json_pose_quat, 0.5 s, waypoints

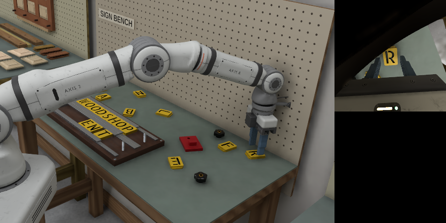R 363 -684 35, 1 0 -100, -94 -33 0, 48. Base. Camera -721 -470 651, 90 6 -43, 9 -99 6
{"arm": {"position": [0.363, -0.684, 0.035], "rotation": [0.000, 0.816, -0.578, 0.003], "gripper": 0.048}, "base": [0.000, 0.000, 0.000]}

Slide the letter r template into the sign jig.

{"arm": {"position": [0.364, -0.684, 0.015], "gripper": 0.032}}
